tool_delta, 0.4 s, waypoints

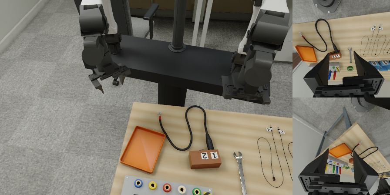R -152 590 547, 23 93 -30, 87 -6 49, 75. L 273 559 463, -7 99 -15, 98 4 -17, 75. Camera 754, -3 77 64, 100 4 0

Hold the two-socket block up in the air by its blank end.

R402544548491479457500 L495489498504490496500
